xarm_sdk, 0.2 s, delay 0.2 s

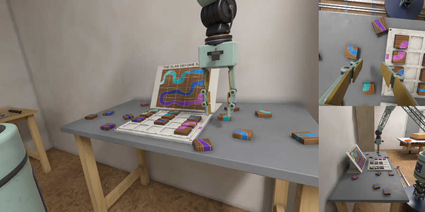R 645 -361 907, 0 1 -100, 5 100 1, 66. Base. Camera 20 -488 1102, 82 52 -25, 51 -86 -11
arm.set_servo_cartesian([644.6, -360.8, 906.7, 179.3, 0.0, 177.3])
arm.set_gripper_position(318)
base.move(0.0, 0.0, 0.0)

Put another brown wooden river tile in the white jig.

arm.set_servo_cartesian([617.6, -435.7, 893.2, 179.9, 0.0, 175.1])
